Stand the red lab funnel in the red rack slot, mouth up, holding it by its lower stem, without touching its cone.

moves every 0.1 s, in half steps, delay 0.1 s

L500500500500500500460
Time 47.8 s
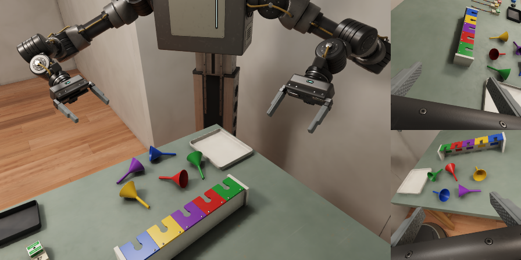C533 R416599435573550453443507418110e361573529 L558593399441560447434502575110e646574468

L500500500517482515460
L500500500543456540460
L500500500562436557460
L500500500569430563460
L481504501556446547465
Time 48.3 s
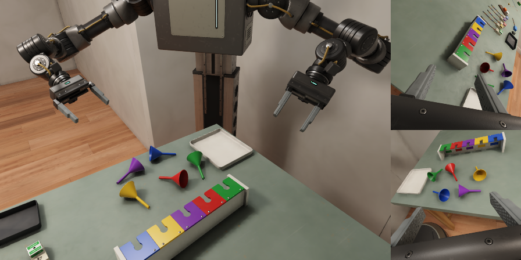C533 R416599435573550453443507418110e361573529 L558593399441560446420462546060e646573468

L452508500536468528500
L426514500520486509500
L411518500518490503500e434522403
L405520501520490501500
L397522501526490503500e395520387
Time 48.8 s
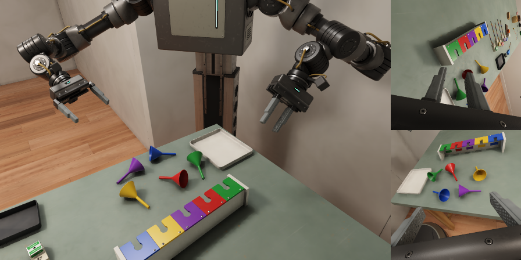C533 R416599435573551453443507418110e361573529 L543597399442565450421440513032e639574454

L388524501530486504500e389494383
L386526502534482503500e388476387
L392528501535480501500e391462400
L400528503537480501500e398454416
L410528504537478501500e406452431
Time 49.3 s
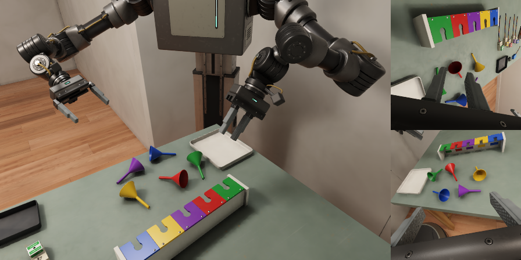C533 R416599435573551453443507418110e361573529 L516603399447576461423438485032e611572427

L420526505537478499500e411454442
L425526504535478499500e413456453
L429526503534476496500e415456460
L433526504534474496500e420458467
L437526503534474494500e423458472
